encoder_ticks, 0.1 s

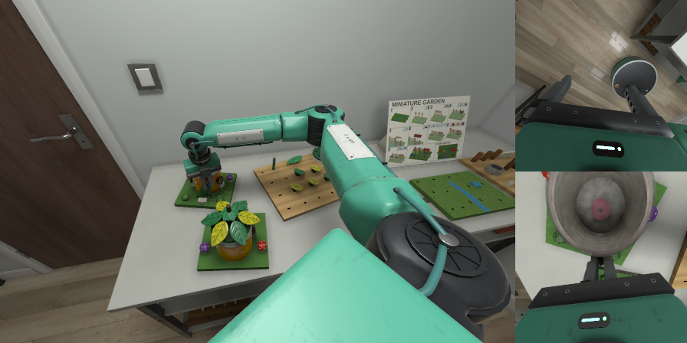R joints 85 41 -92 96 -94 85 -112, 612 -203 87, 0 0 -100, -22 -98 0, 11. L joints 31 115 -18 121 116 -92 21, 359 503 314, 0 0 -100, 0 -100 0, 110. Torso joints 596. Base. Head -38 42. Camera 120 -50 593, 58 -46 -67, -61 -79 0
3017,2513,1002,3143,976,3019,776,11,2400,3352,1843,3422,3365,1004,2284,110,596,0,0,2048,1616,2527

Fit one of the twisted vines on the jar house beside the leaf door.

3014,2516,1003,3145,974,3012,775,0,2400,3352,1843,3422,3365,1004,2284,110,596,0,0,2048,1617,2527
